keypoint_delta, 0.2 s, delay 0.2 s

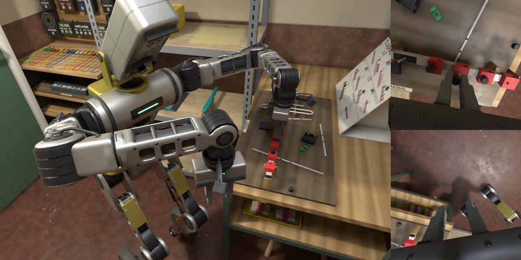R 29 536 421, 0 100 0, -98 0 -18, 35. L 253 602 737, 0 100 1, -34 1 -94, 14. Base. Camera 1547, -3 61 79, 100 5 0

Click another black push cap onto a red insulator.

R500500500 L497506497505499511495500485 B500500500
